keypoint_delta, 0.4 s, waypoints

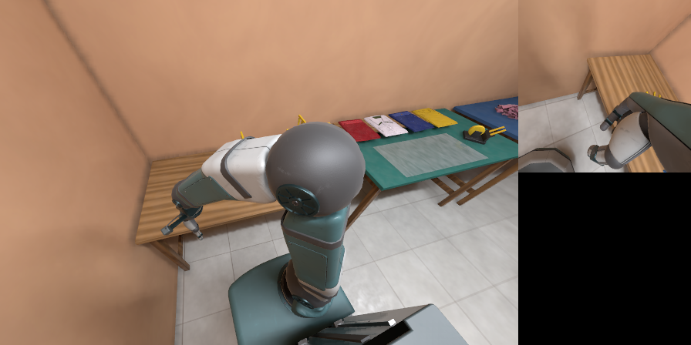R -219 597 253, 24 91 -32, -67 40 62, 17, tips 16 24 124, 15 69 125, 6 43 74. Base. Head -20 48. Camera 881, 0 74 68, 100 0 0

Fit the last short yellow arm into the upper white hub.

R500500501497502502503498497t500500500i500500500m500500500 B604489376 E501500
